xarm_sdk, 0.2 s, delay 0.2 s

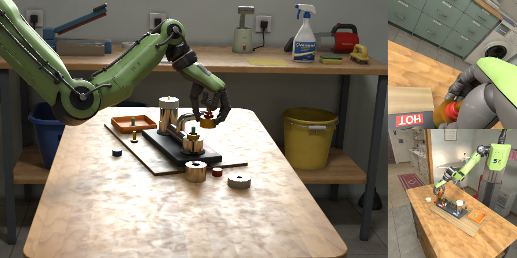R 559 -414 125, -1 0 -100, 59 -81 0, 30, tips 15 24 124, 24 69 126, 6 70 125, -10 43 56. Base. Camera -503 -1512 547, 65 70 -28, 74 -67 4
arm.set_servo_cartesian([558.6, -413.5, 124.9, -179.8, 0.4, 36.0])
arm.set_gripper_position(269)
arm.move_thumb(15.2, 24.2, 124.4)
arm.move_index(23.9, 69.2, 125.6)
arm.move_middle(6.3, 70.1, 125.3)
arm.move_ring(-10.0, 42.9, 55.6)
base.move(0.0, 0.0, 0.0)

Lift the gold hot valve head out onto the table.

arm.set_servo_cartesian([583.6, -480.8, 70.0, -180.4, 0.6, 33.3])
arm.set_gripper_position(139)
arm.move_thumb(16.6, 45.2, 118.9)
arm.move_index(22.5, 58.8, 123.2)
arm.move_middle(6.0, 59.3, 121.8)
arm.move_ring(-10.0, 42.9, 55.5)
base.move(-0.1, 0.0, 0.0)
